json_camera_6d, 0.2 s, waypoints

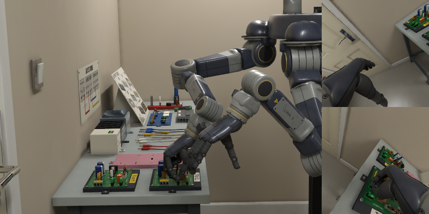R 55 222 1696, 9 98 16, -99 8 7, 0, tips 11 42 122, 23 49 123, 6 55 124, -10 43 56, -22 42 51. L 137 153 1379, 4 99 17, 99 -6 12, 96, tips 15 12 123, 21 -106 124, 4 -106 125, -13 -107 122, -28 -104 102. Base. Camera 1339, -3 -99 -17
{"right": {"position": [0.055, 0.222, 1.696], "rotation": [-0.056, 0.161, -0.985, -0.994, 0.082, 0.070], "gripper": 0.000, "thumb": [0.011, 0.042, 0.122], "index": [0.023, 0.049, 0.123], "middle": [0.006, 0.055, 0.124], "ring": [-0.010, 0.043, 0.056], "little": [-0.022, 0.042, 0.051]}, "left": {"position": [0.137, 0.153, 1.379], "rotation": [-0.126, -0.162, 0.979, 0.991, -0.056, 0.118], "gripper": 0.096, "thumb": [0.015, 0.012, 0.123], "index": [0.021, -0.106, 0.124], "middle": [0.004, -0.106, 0.125], "ring": [-0.013, -0.107, 0.122], "little": [-0.028, -0.104, 0.102]}, "base": [0.000, 0.000, 0.000]}

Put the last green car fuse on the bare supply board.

{"right": {"position": [0.057, 0.227, 1.699], "rotation": [-0.054, 0.173, -0.983, -0.995, 0.076, 0.068], "gripper": 0.000, "thumb": [0.020, 0.073, 0.105], "index": [0.020, 0.040, 0.118], "middle": [0.005, 0.036, 0.114], "ring": [-0.010, 0.043, 0.055], "little": [-0.021, 0.042, 0.051]}, "left": {"position": [0.137, 0.152, 1.380], "rotation": [-0.125, -0.160, 0.979, 0.992, -0.055, 0.117], "gripper": 0.096, "thumb": [0.015, 0.012, 0.123], "index": [0.021, -0.106, 0.124], "middle": [0.004, -0.106, 0.125], "ring": [-0.013, -0.107, 0.122], "little": [-0.028, -0.104, 0.102]}, "base": [0.000, 0.000, 0.000]}
